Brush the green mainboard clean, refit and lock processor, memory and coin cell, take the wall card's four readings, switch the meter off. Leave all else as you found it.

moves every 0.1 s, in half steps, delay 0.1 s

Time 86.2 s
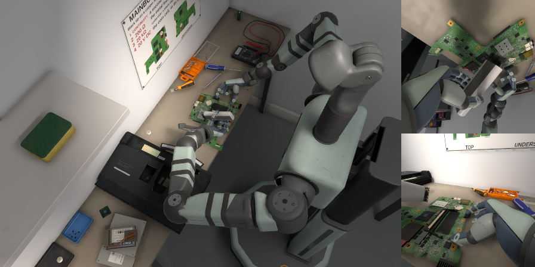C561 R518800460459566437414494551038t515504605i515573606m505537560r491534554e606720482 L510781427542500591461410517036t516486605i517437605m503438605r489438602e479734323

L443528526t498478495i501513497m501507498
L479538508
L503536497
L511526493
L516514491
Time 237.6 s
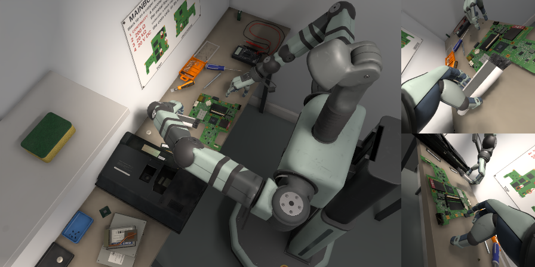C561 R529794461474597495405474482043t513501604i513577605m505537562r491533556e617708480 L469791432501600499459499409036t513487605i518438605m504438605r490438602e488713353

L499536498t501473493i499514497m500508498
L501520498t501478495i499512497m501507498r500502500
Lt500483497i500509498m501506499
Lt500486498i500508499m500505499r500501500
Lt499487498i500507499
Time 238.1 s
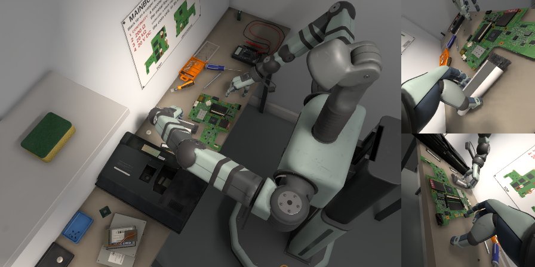C561 R529794461474596495405474482043t513501604i513577605m505537562r491533556e617708480 L468799432498600499457498410037t513487605i518438605m504438605r489438603e489719355

Lt500485498i500508499r500502500
Lt501478495i500511497m500507498
L503496497t502472493i500515497m500508498r500504499
L503496495t502471492i499515496m501509497
Lt502470492i499516496
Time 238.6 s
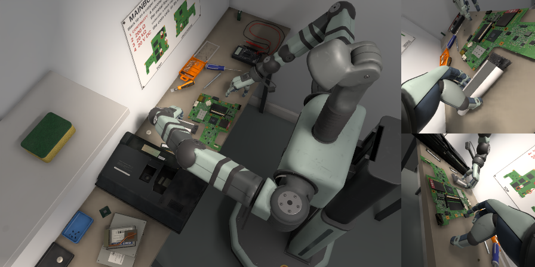C561 R529794461474596495405474482043t513501604i513577605m505537562r491533556e617708480 L468798432498600499458498409037t513487605i518438605m504438605r489438603e489719355

Lt501472492
Li500515496
Lt501476494i500513497m500507498r500503500
Lt500489498i500506499m500503499r500501500
Lt500500501i499500500m499500500r500500499
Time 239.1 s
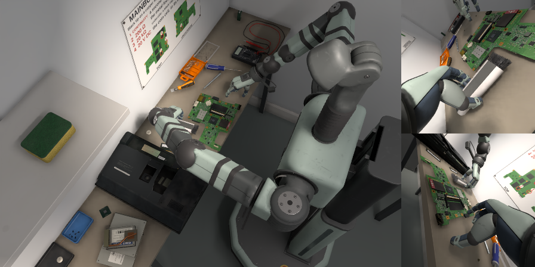C561 R529794461474596495405474482043t513501604i513577605m505537562r491533556e617708480 L468798431498600499458498409037t514487605i518438605m504438605r489438603e489718354

Lt500501500i500499500m500499500r500499500
Li500499500
Li500499500m501499500r500498500
Lt500501500i500498500m500498500r500498500
Lt500504500i500494500m500494500r500494500
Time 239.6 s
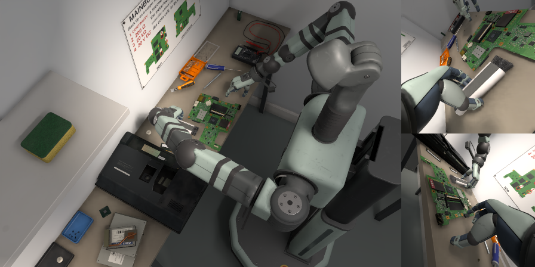C561 R529794461474596495405474482043t513501604i513577605m505537562r491533556e617708480 L469798431498600499458498409041t514489605i518436605m505436605r489436602e489718354

Lt500507500i500491500m499491500r500491500
Lt499505500r500492500
hold
L501498498t499500500
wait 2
L501474498
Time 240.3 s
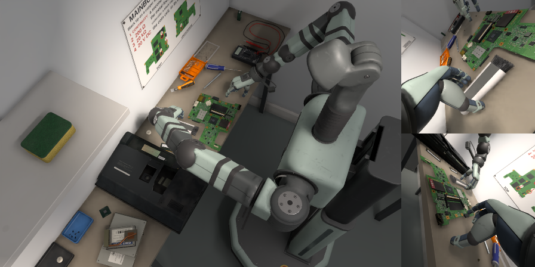C561 R529794461474596495405474482043t513501604i513577605m505537562r491533556e617708480 L468798431498600499458498409056t513495605i518427605m504427605r489427602e489718354

L501448498
L501436498502500499500
L503444495
L501464496
L501486498
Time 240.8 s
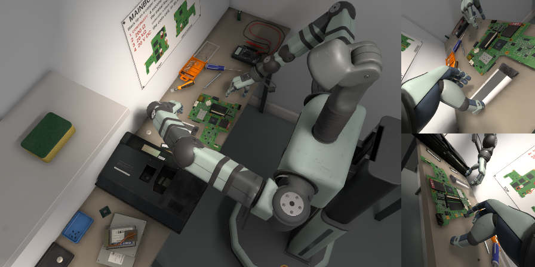C561 R529794461474596495405474482043t513501604i513577605m505537562r491533556e617708480 L469787431498600500458499409056t512495605i518427605m504427605r489427602e487710352

hold
hold
Li500499500m500501500
Lt500503500i499495500m500509498r501505499
Lt500509500i497490500m500528483r501523491
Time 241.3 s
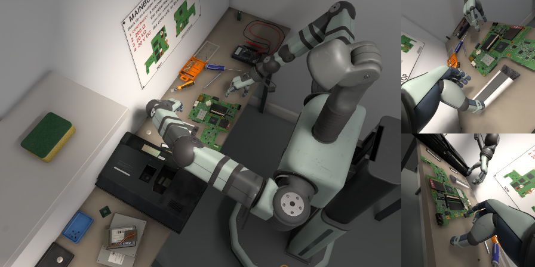C561 R529794461474596495405474482043t513501604i513577605m505537562r491533556e617708480 L469786431499600500458499409056t512495605i518426605m504428605r489427602e487709352

Lt500513499i495487499m501533467r502538471
Lt500512498i496489498m502525465r502532458
Lr502516464
Lt500504499
Lm500501495
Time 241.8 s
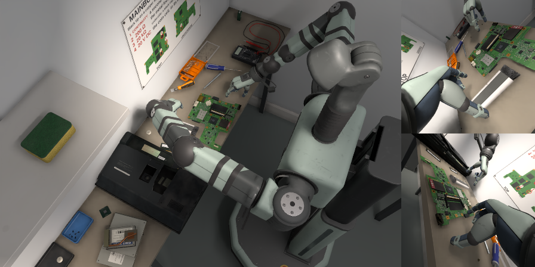C561 R529794461474596495405474482043t513501604i513577605m505537562r491533556e617708480 L469786431499600500458499409060t512509603i513411604m505463567r492466559e487709352

Lm500500496r500500498
L498486486500492500500t501492501i500503501
L492464463500476500500t501488497i500507502e478464448
L482444439502456499500t500488494i500510498m500500499
L474436420501442498500t500490490i500511494
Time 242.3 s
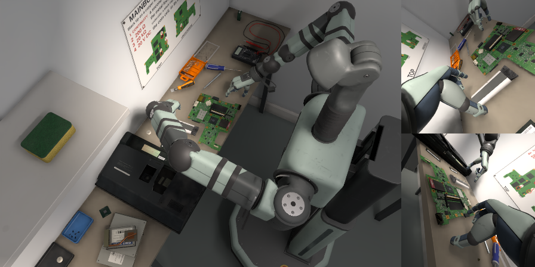C561 R529794461474596495405474483043t513501604i513577605m505537562r491533556e617708480 L467781427499600500468499405049t513501603i513416605m505464563r492466556e485705347

L463446406499430498500t500491489i500510489
L450464399499420498500t500495493i500509488
L442480398500416500500t500496496i500503494e493478411
L437488395500414500500i500503496e496488424
L435492395500414500500t500492499i501506500m500500499r500500499e501490442
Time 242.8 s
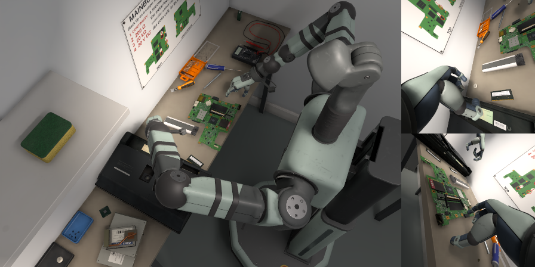C561 R529794461474596495405474482043t513501604i513577605m505537562r491533556e617708480 L454771402500600500537500407031t513491591i513430593m505464562r492466556e480692320

L433492396498416501500t500500499i500500499m500499500e503492458
L429494399498418501500t500501499i500500499
L428496401500422500500t500503500m500500501
L424500402500424500500
L422500403498426501500
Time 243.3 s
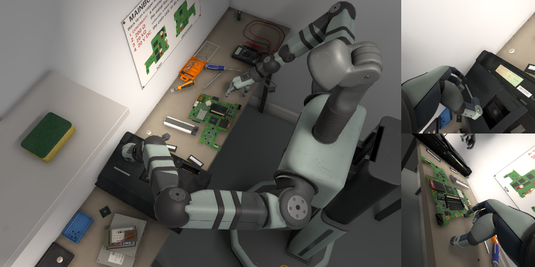C561 R529794461474596495405474482043t513501604i513577605m505537562r491533556e617708480 L435770376500600500590500457029t513489591i513432591m505463563r492466555e481690308

L423502405498428501500
L421504405498430501500
L421506407498430501500e491530527
L421506407500430500500
L430516415500438500500
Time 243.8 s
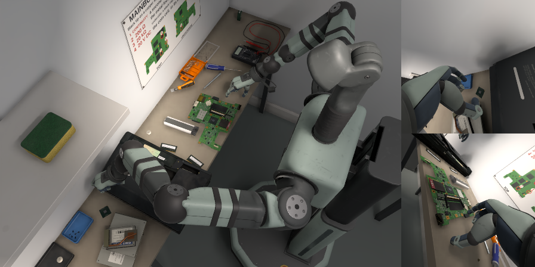C561 R529794461474596495405474482043t513501604i513577605m505537562r491533556e617708480 L414771351501600500598499522029t513490591i513432591m505463563r492466555e479694311

L439534427499448502500
L460550451499464502500
L481560474499482502500r500500501
L495562489
L501560496
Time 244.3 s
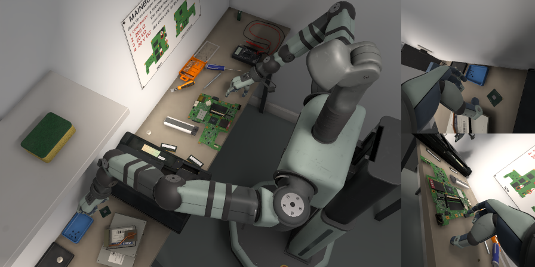C561 R529794461474597495405474482043t513501604i513577605m505537562r491533556e617708480 L401783338500600500585500553029t513490591i513432591m505463563r492466555e477707322

L501546498500500500500
L502522499
hold
hold
L503498497
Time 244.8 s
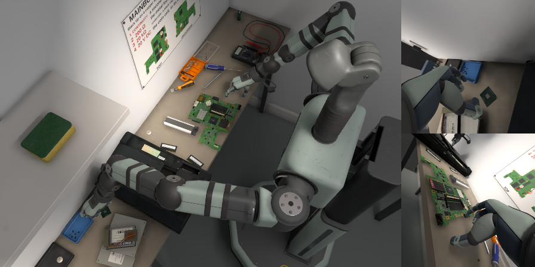C561 R529794461474596495405474482043t513501604i513577605m505537562r491533556e617708480 L401790338500600500585500553029t513490591i513432591m505463563r492466556e477714325

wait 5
L504500499
hold
hold
hold
L505518503
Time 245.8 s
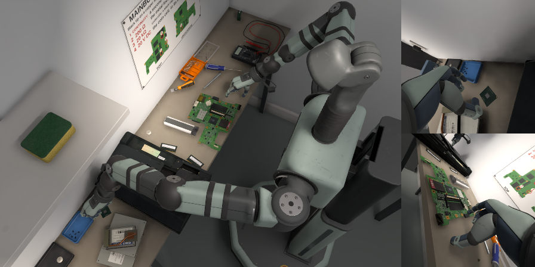C561 R529794461474596495405474482043t513501604i513577605m505537562r491533556e617708480 L402791338500600500585500553029t513490591i513432591m505463563r492466556e477714324

L508540508
L509552512
L508550508
L506542507
L504532499
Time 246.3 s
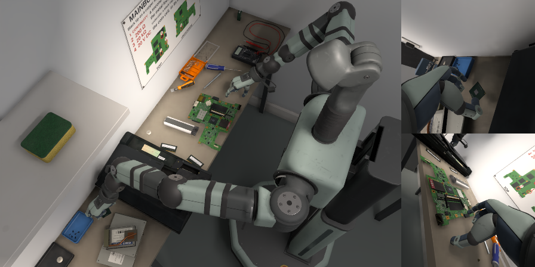C561 R529794461474597495405474482043t513501604i513577605m505537562r491533556e617708480 L403800341500600500585500553029t513490591i513432591m505463563r492466556e478720328

L504516499
L503504497
hold
L503504495500502500500
R501498498
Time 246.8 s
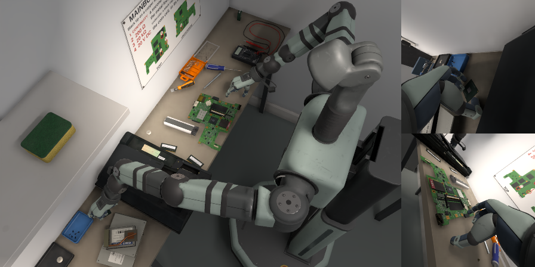C561 R529794461474596495405474482043t513501604i513577605m505537562r491533556e617708480 L403804341500600500585500553029t513489591i513432591m505463563r492466556e479724330

hold
Lt500498500i500502501
L503502497t500494500i500505501
L503500497
Li500505500
L503500497i501505500
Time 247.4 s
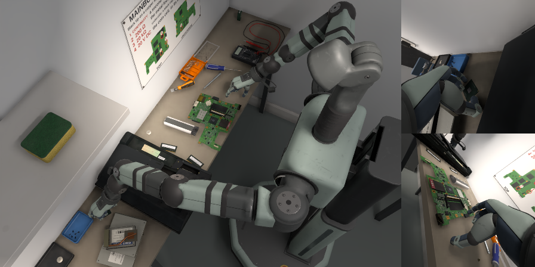C561 R529794461474596495405474482043t513501604i513577605m505537562r491533556e617708480 L403804341500600500585500552023t513485591i513436591m505463563r492466556e478724329

Li501505500
Lt501499500i501505500
Lt500498500i500505501
Lt500500499i500501500m500500499r500500499
Lt500497499i500503499m500500497r500500498
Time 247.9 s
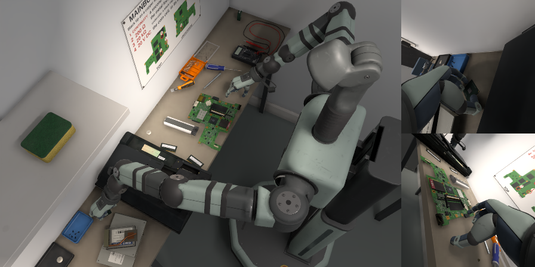C561 R529794460474596495405474482043t513501604i513577605m505537562r491533556e617708480 L403804341500600500585500552019t514484591i514441592m505463563r492466556e478723329

Lr500500497
Lt500495499i501505499m500500497
Lm500500497r500500498
Lr500500498
Lm500500497r500500498
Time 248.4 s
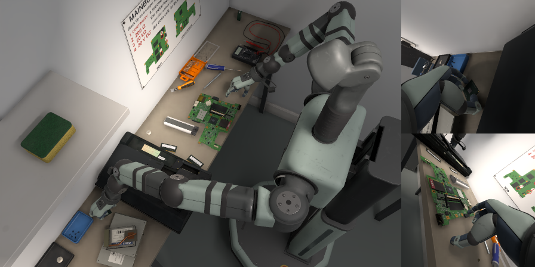C561 R529794461474596495405474482043t513501604i513577605m505537562r491533556e617708480 L403804341500600500585500552019t514483591i514441592m505463559r492466553e478723329

hold
Lm500500497r500500498
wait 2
L501492498m500499499r500499499
L501482498
L501468498
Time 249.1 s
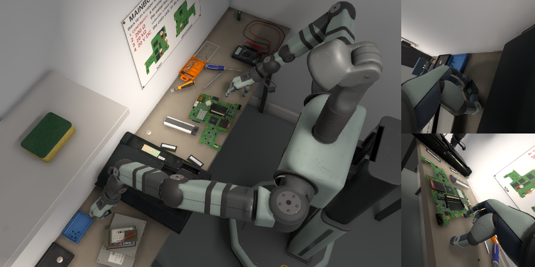C561 R529794461474596495405474482043t513501604i513577605m505537562r491533556e617708480 L403804341500600500585500552019t514483591i514441592m505463554r492466549e478723329

L504460499
L501450498i501506497r500499499
L503450497
L504466499
hold
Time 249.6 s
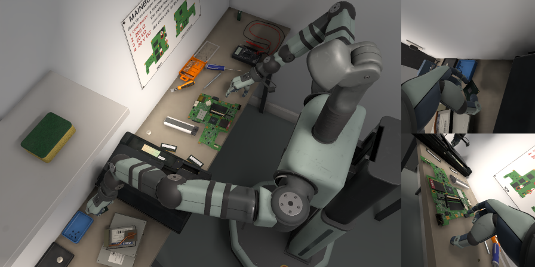C561 R529794460474596495405474482043t513501604i513577605m505537562r491533556e617708480 L403793341500600500585500552019t514483591i514440592m505462554r492465548e477715326

hold
hold
L501500498
L501494498
L501470498
L504442501
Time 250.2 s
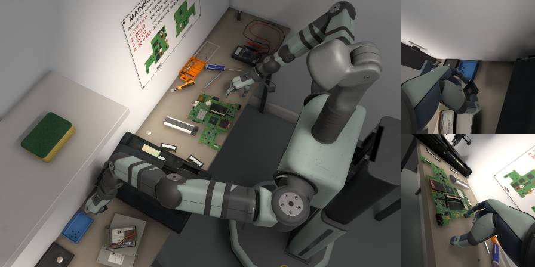C561 R529794460474597495405474482043t513501604i513577605m505537562r491533556e617708480 L403791341500600500585500552019t514483591i515440592m505462554r492464548e477713326

L520430511500510500500
L540434525500524500500e504440451
L560452538502536499500
L574472551502546499500
L580484557500552500500
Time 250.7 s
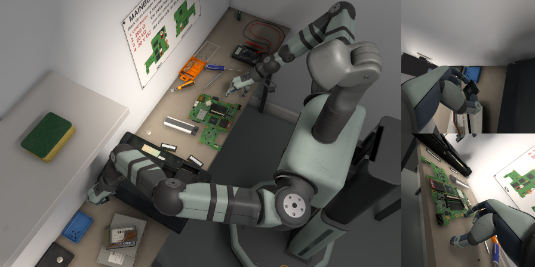C561 R529794461474596495405474482043t513501604i513577605m505537562r491533556e617708480 L410777346500600500592500539019t514483591i515440592m505462554r492464548e478700316

L580486559500552500500
L582486559499552498500
L582488559501552498500
L581490557502552499500e504490478
L581494557502552499500e502496485
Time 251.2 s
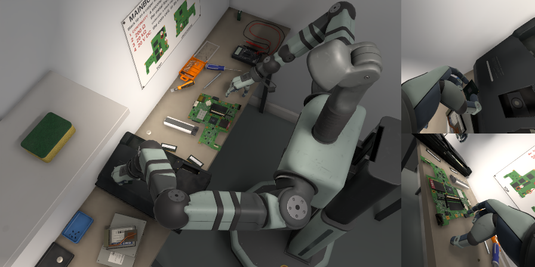C561 R529794461474596495405474482043t513501604i513577605m505537562r491533556e617708480 L432773361500600499600500493019t514483591i515440592m505462554r492464548e481691306

L582496559502554499500e502496493
L580498559500554500500e502498499
L580500559499554498500
L581502561499554498500
L580502559502554499500
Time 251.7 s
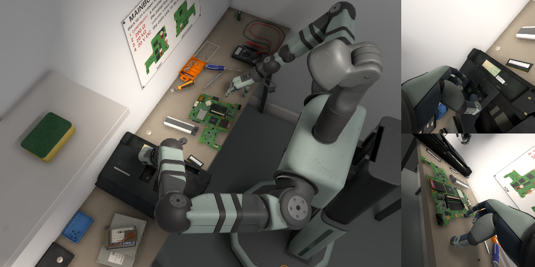C561 R529794461474596495405474482043t513501604i513577605m505537562r491533556e617708480 L453772377500600499584500446019t514483591i515440592m505462554r492464548e481690304

L580502557502554499500
L580502559502554499500
L580504559499554498500e494510533
L578506560500552500500e494514539
L574510559502550499500
